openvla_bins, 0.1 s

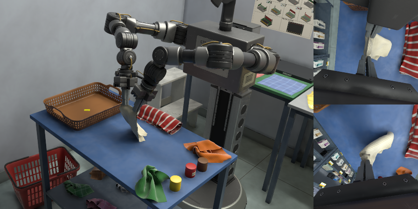R -146 -9 1650, -3 100 9, 69 -4 72, 2. L -94 20 1605, -42 78 46, 70 -4 71, 4. Base. Camera 947, 7 -88 -47

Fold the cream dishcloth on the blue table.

119 143 126 125 127 131 0 119 143 126 125 126 130 0 128 128 128
